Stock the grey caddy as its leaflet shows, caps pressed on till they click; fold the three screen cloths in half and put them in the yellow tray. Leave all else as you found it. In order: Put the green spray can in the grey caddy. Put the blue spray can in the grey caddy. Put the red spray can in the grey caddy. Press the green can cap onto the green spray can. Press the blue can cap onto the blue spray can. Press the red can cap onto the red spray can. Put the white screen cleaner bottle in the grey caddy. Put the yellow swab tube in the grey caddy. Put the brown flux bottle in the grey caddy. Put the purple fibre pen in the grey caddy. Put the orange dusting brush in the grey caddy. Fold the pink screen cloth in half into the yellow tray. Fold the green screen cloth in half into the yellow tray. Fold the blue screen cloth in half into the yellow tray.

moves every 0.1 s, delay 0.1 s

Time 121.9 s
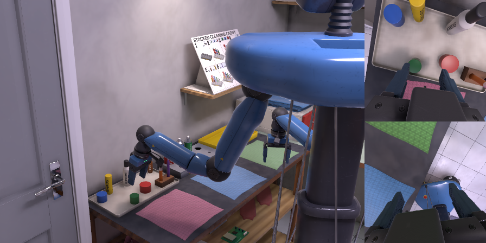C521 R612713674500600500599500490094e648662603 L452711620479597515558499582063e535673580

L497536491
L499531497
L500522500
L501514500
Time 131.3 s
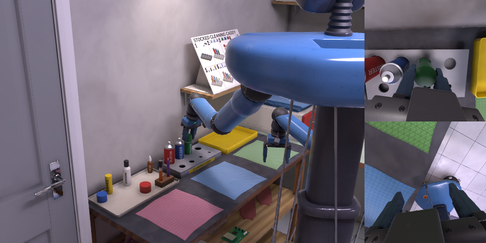C521 R612713674500600500599500490094e648662603 L509704720484597520580500560039e543647632

hold
hold
hold
hold
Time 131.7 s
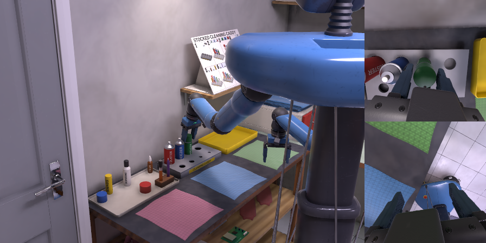C521 R612713674500600500599500490094e648662603 L509705720484597520580500560049e543647632

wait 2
L501495499
L501488499
L500479498
L498473496
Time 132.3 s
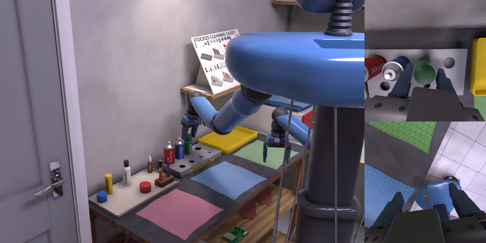C521 R612713674500600500599500490094e648662603 L509701720484597520580500560049e543648632

L490475487501501500500
L481480477501501500504
L473489470500501500500
L470497468500501501500
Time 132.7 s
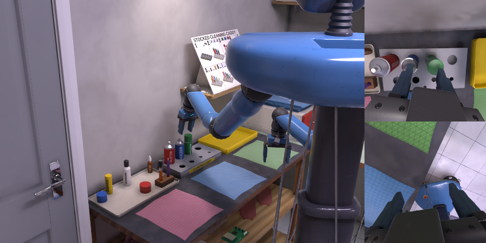C521 R613713674500600500599500490094e648662603 L503691713484596522580500560049e541651628

L470502467500501501500
L470502468500501500500
L470501468501501500500
L470501467501502501500
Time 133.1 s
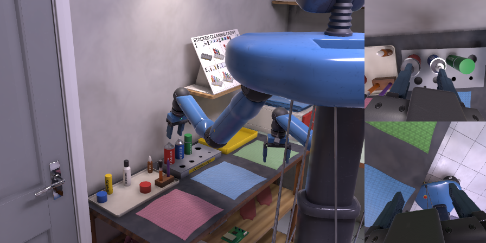C521 R612713674500600500599500490094e648662603 L489691698484596523581500558053e536657619

L470501467
L470501467500501500500
L470501467500501500500
L470501468500501501500
